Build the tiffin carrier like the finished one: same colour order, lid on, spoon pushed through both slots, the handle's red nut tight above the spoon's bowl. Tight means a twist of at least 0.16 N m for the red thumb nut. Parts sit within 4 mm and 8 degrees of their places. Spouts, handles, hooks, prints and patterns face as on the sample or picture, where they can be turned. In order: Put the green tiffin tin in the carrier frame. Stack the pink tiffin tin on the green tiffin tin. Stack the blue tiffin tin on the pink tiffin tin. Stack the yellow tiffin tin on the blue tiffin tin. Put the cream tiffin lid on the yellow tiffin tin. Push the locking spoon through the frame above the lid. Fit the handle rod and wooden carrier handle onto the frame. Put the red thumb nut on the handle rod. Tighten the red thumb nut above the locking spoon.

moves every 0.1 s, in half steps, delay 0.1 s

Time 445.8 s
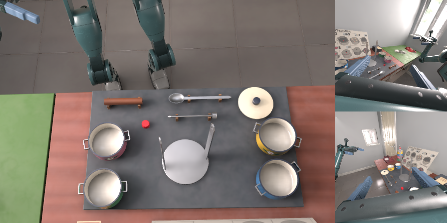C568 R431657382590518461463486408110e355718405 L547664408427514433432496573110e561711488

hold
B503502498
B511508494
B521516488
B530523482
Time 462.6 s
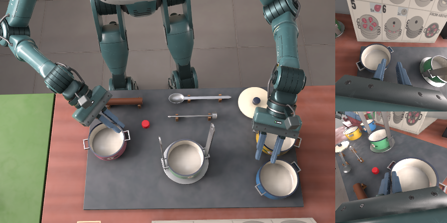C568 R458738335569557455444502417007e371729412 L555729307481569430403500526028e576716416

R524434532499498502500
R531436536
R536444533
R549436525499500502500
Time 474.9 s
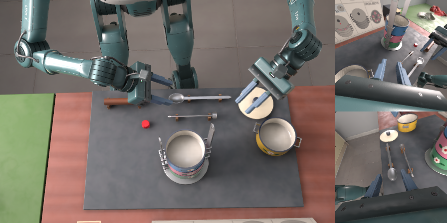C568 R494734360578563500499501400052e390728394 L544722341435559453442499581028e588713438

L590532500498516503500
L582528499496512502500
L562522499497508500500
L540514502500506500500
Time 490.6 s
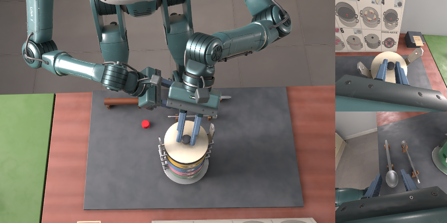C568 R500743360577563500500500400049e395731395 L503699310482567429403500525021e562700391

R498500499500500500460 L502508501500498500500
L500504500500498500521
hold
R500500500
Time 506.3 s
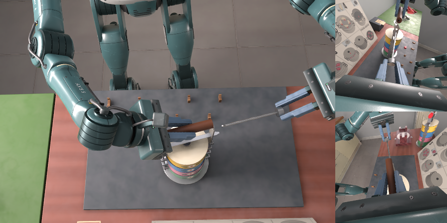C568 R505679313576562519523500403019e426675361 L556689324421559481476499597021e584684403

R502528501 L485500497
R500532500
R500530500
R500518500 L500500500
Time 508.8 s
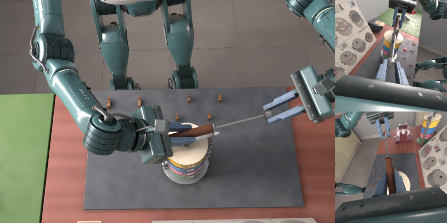C568 R505687313577562519523501403019e425680362 L549690323421559481477499597021e582685402

L485500497
L469500493
L449500489e483512486
L437500485e477514481
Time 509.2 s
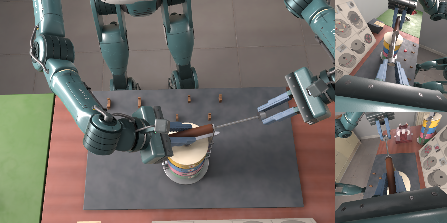C568 R505687313576562519523501403019e425680362 L545690322421559481477499597021e581686401

L431500483
L433500484
L436500487
L443498487
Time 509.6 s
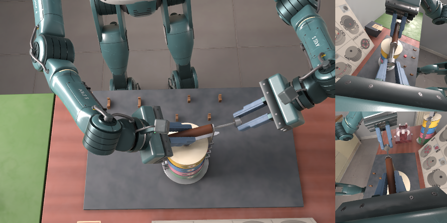C568 R505687313576562519523501403019e425680361 L530690318421559482476499597021e576688397

L458500490
L471500492
L481500496
L482498497
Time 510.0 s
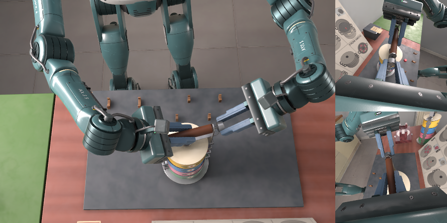C568 R505687313577562519523501403019e425680362 L522690316421559481477499597021e573688394

hold
hold
L500500500
hold
R500500500500500500521 L500500500500500500518
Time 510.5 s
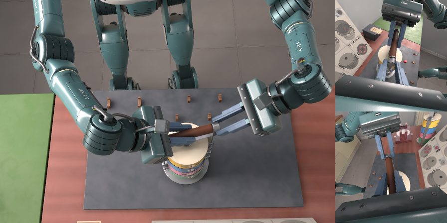C568 R505687313577562519523501403019e425680361 L520689316421559481476499597021e572688393

hold
hold
hold
hold
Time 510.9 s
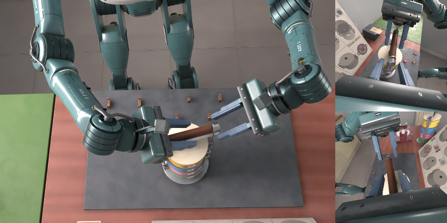C568 R505687313577562519523501403040e425680361 L520689316421559481476499597039e572688393

hold
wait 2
R490486498 L512488504
R475470497 L524476504502500501500
R458450500498500503500 L524474504508494510500
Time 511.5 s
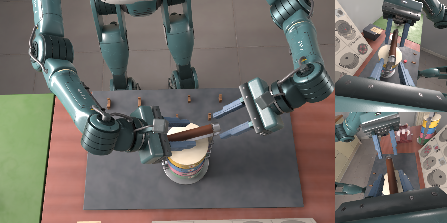C568 R504685312576562519524501403040e425679361 L522688316421559481476499597039e572688394

R447440509493498510500 L515482503515488518500
R449442528488494516500 L510490502521484522500
R455460547488492521500 L508494503523484523500
R458496556487490525500e467514501 L504500501523484526500
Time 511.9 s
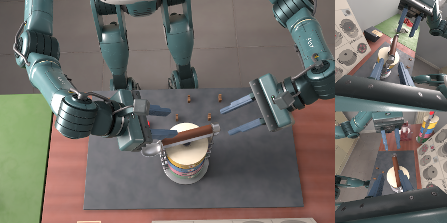C568 R494673317570569517526497404040e418674360 L525684317416550480469484594039e574688395

R460536557485488528500e468534504 L500504500523486526500
R465570549484486530500e459534506 L500504500526486526500
R470592543484486530500e452524505 L500504500526486526500
R475602536485486531500 L500506500525488527500
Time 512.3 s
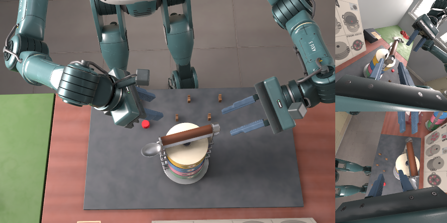C568 R485683328553584512535492407040e410679361 L525685317410537479464461585039e575693397

R478604531487484532500 L498506499525490527500
R479606527486484534500 L498506499526492526500
R479604522487484532500e485510504 L498506499526492526500
R479602522487484532500e489504502 L498506499526494526500
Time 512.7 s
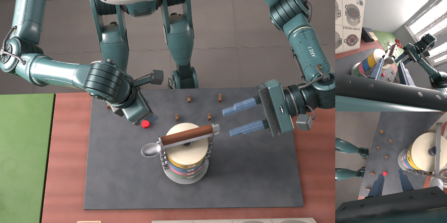C568 R480706334530595507547492412040e404685362 L525686317405523477468439573039e574698400

R479600522489484534500e499516504 L498506499526496526500
R479598522491486530500 L498506499528496527500
R483592520493488524500 L498506499526496526500
R488570516496492517500 L498506499524498522500
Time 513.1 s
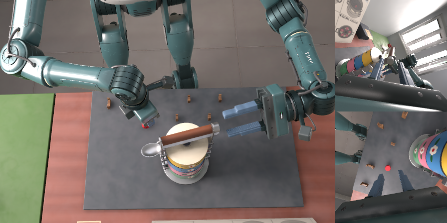C568 R476727339507600501558497419040e403688363 L525687317403509477479421557039e573702401

R492546511498494510500 L498504499525498520500
R497522505 L499504502554498521500
R499508502 L499502502586500524500
L500500500602500525500
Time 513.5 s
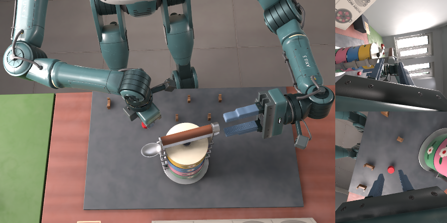C568 R475736341500600500561500421040e404692364 L524688317403500476493404528039e572705402

L501500498605500525500
L500500500606500523500
L500500500606500523500
L500500500605500525500
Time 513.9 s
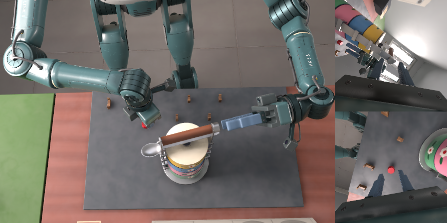C568 R475736341500600500561500421040e403692364 L524688317403501476511413452039e575702403

L500500500606500526500e508492503
L500500500606500526500
L500500500606500526500
L500500500605500525500
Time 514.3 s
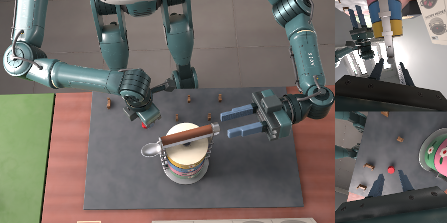C568 R475736341500600500561500421040e403692364 L524688317403500476523476406039e577700404

L500500500605500525500
L500500500606500526500
L500500500605500525500
L500500500605500525500
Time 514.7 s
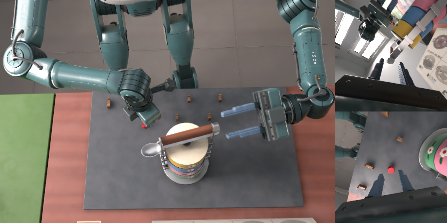C568 R475736341500600500561500421040e403692364 L524688317403500476520553418039e580696404

L499500502599500523500
L500500500563500515500
hold
L500500500
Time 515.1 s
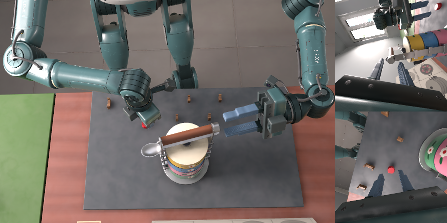C568 R475736341500600500561500421040e403692364 L524688317403501476510591460039e582692405

L500500500500500500500
hold
R500502500 L497500500
R500512500 L488500499
R497524500499500502500 L480502498
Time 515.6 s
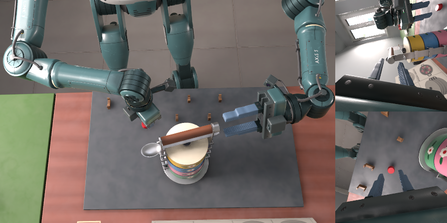C568 R475736341500600500561500421040e403692364 L524688317403500476510591461039e582692405

R498538499 L475502494
R498546499 L477502494500500500461
R498540499 L485500497
R500528500
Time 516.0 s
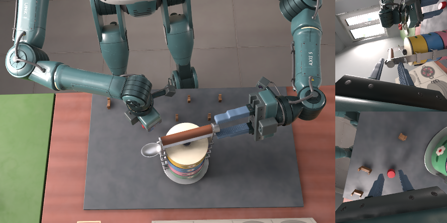C568 R474745340500600500561500421040e403695365 L519689315403500476510591461034e581693403

R500514500
hold
hold
R500500500500502500460
hold
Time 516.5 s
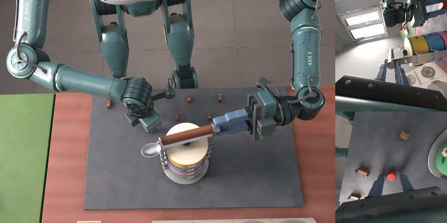C568 R474747340500600499561500421040e403696366 L519688316403500476510591461021e581693403

hold
hold
hold
hold
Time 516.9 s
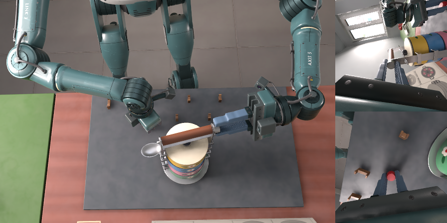C568 R474747340500600499560500420022e403696366 L519688316403500476510591461021e581693403

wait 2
R501482498501498496500
R502462497502496490500
R504446491504496481500
R505440486507494473500
